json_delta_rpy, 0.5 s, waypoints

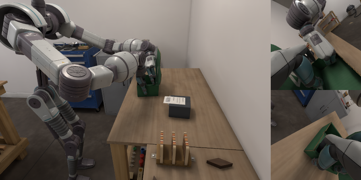R 643 -102 36, 29 -31 -91, -1 95 -32, 0, tips 24 45 152, 27 70 153, 9 56 78. L 698 -52 93, 18 -26 -95, 6 97 -25, 50, tips 22 -10 153, 21 -106 155, 9 -54 93. Base. Camera 584 -1106 559, -1 89 -45, 100 -2 -6

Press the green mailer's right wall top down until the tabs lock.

{"right": {"position": {"x": -0.2, "y": 0.4, "z": -2.5}, "rotation": {"roll": -0.2, "pitch": -0.1, "yaw": 0.1}, "thumb": {"thumb_x": 5.9, "thumb_y": 32.0, "thumb_z": -14.0}, "index": {"index_x": 2.2, "index_y": -26.8, "index_z": -12.9}, "middle": {"middle_x": 0.0, "middle_y": 0.3, "middle_z": -0.6}}, "left": {"position": {"x": 0.9, "y": 0.1, "z": -19.4}, "thumb": {"thumb_x": 0.0, "thumb_y": 0.4, "thumb_z": 0.0}, "index": {"index_x": -0.2, "index_y": -0.1, "index_z": 0.5}, "middle": {"middle_x": 0.0, "middle_y": 0.0, "middle_z": 0.1}}, "base": {"forward": 0.0, "left": 0.1, "turn_left": 0.0}}
